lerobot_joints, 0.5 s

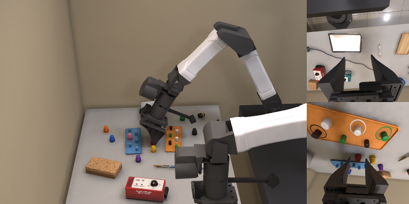R joints 3 27 109 15 91 1, 493 -276 27, 49 2 -87, -4 100 0, 44. L joints 0 4 98 78 90 1, 306 302 190, 1 0 -100, -2 100 0, 75. Camera 469 1142 1044, 2 -85 -52, -100 0 -4
{"right_j1.pos": 3.4, "right_j2.pos": 26.7, "right_j3.pos": 109.0, "right_j4.pos": 15.0, "right_j5.pos": 90.7, "right_j6.pos": 0.7, "right_grip.pos": 59, "left_j1.pos": -0.4, "left_j2.pos": 3.5, "left_j3.pos": 97.7, "left_j4.pos": 78.4, "left_j5.pos": 90.2, "left_j6.pos": 0.7, "left_grip.pos": 100}

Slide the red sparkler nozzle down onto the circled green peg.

{"right_j1.pos": 3.4, "right_j2.pos": 27.7, "right_j3.pos": 108.3, "right_j4.pos": 14.3, "right_j5.pos": 90.7, "right_j6.pos": 0.7, "right_grip.pos": 29, "left_j1.pos": -0.4, "left_j2.pos": 3.5, "left_j3.pos": 97.7, "left_j4.pos": 78.4, "left_j5.pos": 90.2, "left_j6.pos": 0.7, "left_grip.pos": 100}
